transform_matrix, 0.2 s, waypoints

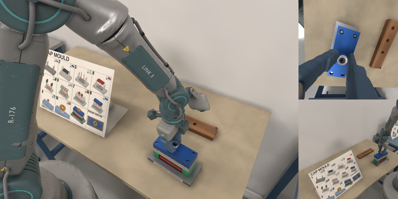R 472 -95 134, 14 2 -99, 97 18 14, 26. Base. Camera 138 -391 758, 45 57 -69, 75 -66 -6
matrix: -0.184 0.973 0.137 0.472 0.983 0.183 0.024 -0.095 -0.002 0.139 -0.990 0.134; gripper: 0.026
base: 0.000 0.000 0.000

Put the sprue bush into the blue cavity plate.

matrix: -0.185 0.973 0.136 0.472 0.983 0.183 0.024 -0.095 -0.002 0.138 -0.990 0.129; gripper: 0.001
